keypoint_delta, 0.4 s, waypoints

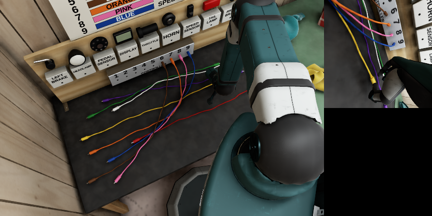R 213 973 612, 40 89 23, -49 0 87, 13, tips 18 27 107, 17 66 107, 7 43 74. Base. Camera 990, -4 90 44, 100 4 0

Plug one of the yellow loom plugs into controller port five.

R497520502501501496497501504t500500500i500500500m500500500 B500500500
